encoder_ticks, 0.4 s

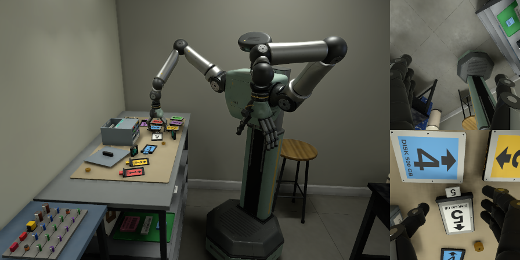R joints -20 130 -23 115 -34 18 -18, 365 -527 53, -1 1 -100, -77 63 1, 84, tips 0 -52 145, 23 50 147, 0 50 147, -23 50 147. L joints -24 142 34 100 -79 45 -139, 495 342 330, 0 0 -100, 0 -100 0, 126, tips 0 76 145, 23 -74 147, 0 -74 147, -23 -74 147. Torso joints 691. Base. Camera 1235 843 718, -61 -69 -39, -75 66 2
1824,3523,1783,3357,1659,2248,1842,84,0,-52,145,23,50,147,0,50,147,-23,50,147,1778,3662,2439,3184,1151,2560,469,126,0,76,145,23,-74,147,0,-74,147,-23,-74,147,691,0,0,2048

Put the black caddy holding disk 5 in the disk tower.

1819,3520,1785,3357,1660,2243,1843,85,0,-51,145,23,50,147,0,50,146,-23,51,146,1777,3662,2440,3184,1151,2559,469,126,0,76,145,23,-74,147,0,-74,147,-23,-74,147,691,0,0,2048
